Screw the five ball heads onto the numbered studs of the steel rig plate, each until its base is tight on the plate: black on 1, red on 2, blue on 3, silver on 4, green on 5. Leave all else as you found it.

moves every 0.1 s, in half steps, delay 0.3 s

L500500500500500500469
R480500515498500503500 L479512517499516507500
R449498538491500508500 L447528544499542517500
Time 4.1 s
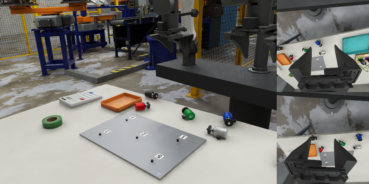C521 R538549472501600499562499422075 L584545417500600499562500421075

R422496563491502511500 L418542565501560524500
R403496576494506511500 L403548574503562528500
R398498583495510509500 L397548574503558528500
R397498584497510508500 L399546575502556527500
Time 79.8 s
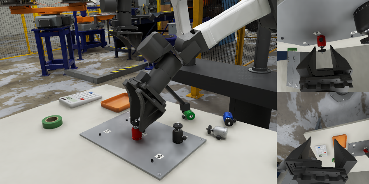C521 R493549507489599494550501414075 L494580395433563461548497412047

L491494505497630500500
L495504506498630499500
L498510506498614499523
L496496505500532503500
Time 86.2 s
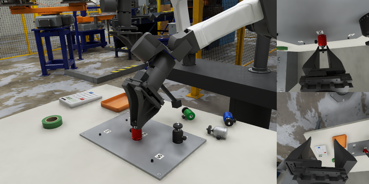C521 R493549507489599494550500414075 L494579394439562451561498421024

L497484500496542505500
hold
hold
L501484498496512502520
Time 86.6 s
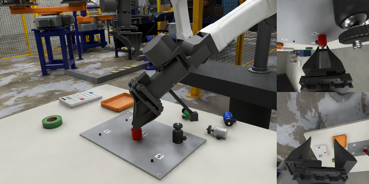C521 R493549507489599494550500414075 L493580395422562492508498400024

hold
hold
hold
L502480494
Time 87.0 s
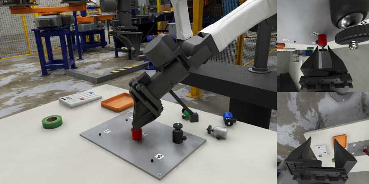C521 R493549507489599494550500414075 L493579395421562495503496400041

L512458494500502500500
L525434497504498495500
L550428504514480483500
L572444512527458470500
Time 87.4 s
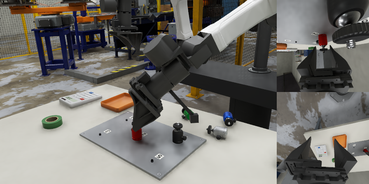C521 R493549507489599494550500414075 L493579396421562497501496400044

L602468513535442459500
L623486519539438454500
L634494530539440454500
L639498531539440454500
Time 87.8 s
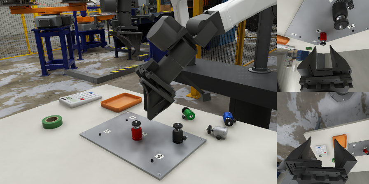C521 R493549507489599494550500414075 L504571397434575492520507402044

L638504529539440454500
L635510526539440454500
L637518530540438453500
L632524534540440453500
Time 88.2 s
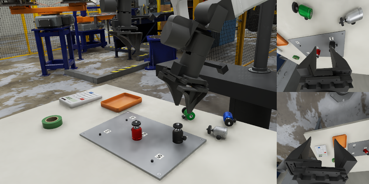C521 R493549507489599494550500414075 L527573402461592493556517419044

L612534530536446455500
L584540523531454461500
L547528515520470475500
L522518507
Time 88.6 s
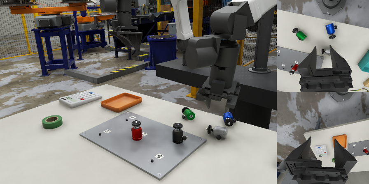C521 R493549507489599494550500414075 L556579408497599513590508457044

hold
hold
hold
hold
